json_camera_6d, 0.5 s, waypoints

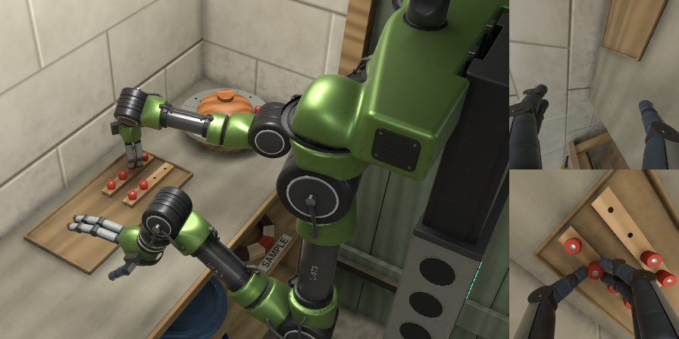R -328 -25 1736, -4 75 66, 37 62 -69, 14, tips 0 -17 145, 12 15 147, -12 15 146. L -323 164 1318, -86 13 49, 40 78 48, 126, tips 0 75 145, 12 -74 147, -12 -74 147. Base. Camera 1180, 4 -75 -65
{"right": {"position": [-0.328, -0.025, 1.736], "rotation": [0.927, -0.214, 0.307, 0.372, 0.623, -0.688], "gripper": 0.014, "thumb": [0.000, -0.017, 0.145], "index": [0.012, 0.015, 0.147], "middle": [-0.012, 0.015, 0.146]}, "left": {"position": [-0.323, 0.164, 1.318], "rotation": [0.318, -0.609, 0.727, 0.396, 0.782, 0.482], "gripper": 0.126, "thumb": [0.000, 0.075, 0.145], "index": [0.012, -0.074, 0.147], "middle": [-0.012, -0.074, 0.147]}, "base": [0.000, 0.000, 0.000]}

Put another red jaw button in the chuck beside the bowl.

{"right": {"position": [-0.275, -0.114, 1.739], "rotation": [0.980, -0.098, 0.174, 0.195, 0.651, -0.734], "gripper": 0.000, "thumb": [0.000, -0.011, 0.143], "index": [0.012, 0.009, 0.145], "middle": [-0.012, 0.013, 0.145]}, "left": {"position": [-0.323, 0.164, 1.318], "rotation": [0.318, -0.610, 0.726, 0.397, 0.781, 0.482], "gripper": 0.126, "thumb": [0.000, 0.075, 0.145], "index": [0.012, -0.074, 0.147], "middle": [-0.012, -0.074, 0.147]}, "base": [0.000, 0.000, 0.000]}
